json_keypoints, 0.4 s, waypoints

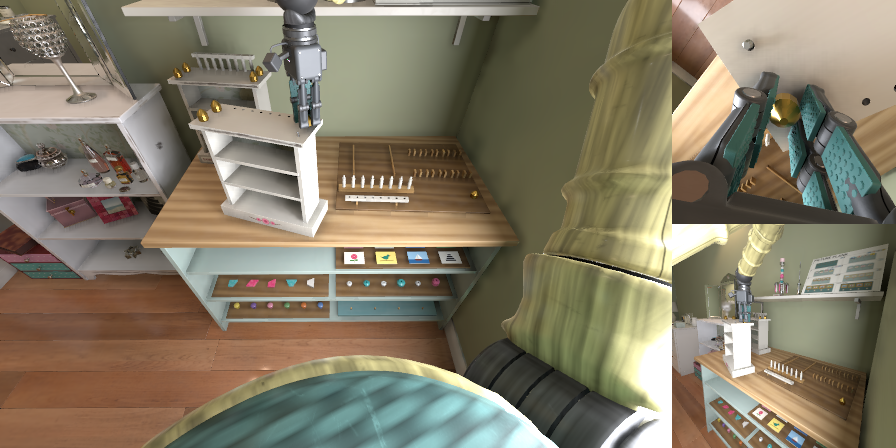R 710 -227 331, 0 0 -100, 100 5 0, 21. Base. Camera 123 -34 614, 63 -28 -73, -42 -91 0
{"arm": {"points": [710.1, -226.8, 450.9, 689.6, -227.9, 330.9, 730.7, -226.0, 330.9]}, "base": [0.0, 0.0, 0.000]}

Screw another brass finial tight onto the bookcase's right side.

{"arm": {"points": [710.4, -225.7, 450.2, 697.8, -212.7, 330.2, 722.1, -239.8, 330.2]}, "base": [0.1, 0.0, 0.001]}
